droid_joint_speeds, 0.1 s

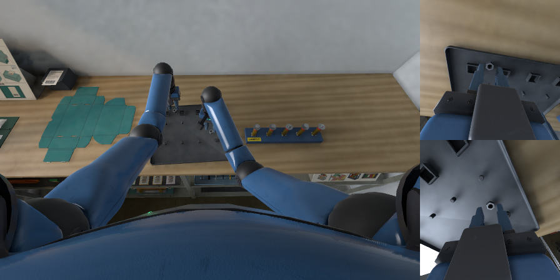R joints -24 26 83 0 -109 45, 541 -14 45, 0 -1 -100, -36 -93 0, 32. L joints -3 44 51 0 -95 5, 677 183 44, 0 0 -100, 4 -100 0, 28. Torso joints 649. Base. Camera 95 -1 756, 47 -1 -88, -2 -100 0

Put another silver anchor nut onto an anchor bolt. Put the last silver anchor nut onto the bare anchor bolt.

[0.00, -0.04, -0.13, 0.00, 0.17, 0.00, 0.66, 0.01, 0.02, -0.23, 0.00, 0.21, 0.04, 0.70, 0.000, 0.000, 0.000, 0.00]
